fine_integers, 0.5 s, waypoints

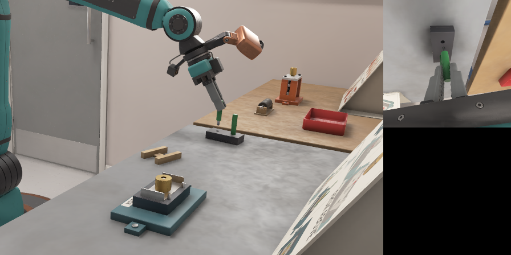R 714 225 90, 48 17 -86, -32 95 1, 12. Camera 1193 -693 307, -50 82 -26, 84 54 8
71403,22544,8964,-4206,25800,1248,1153

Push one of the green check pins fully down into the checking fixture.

75349,2965,8075,-1035,26246,408,0
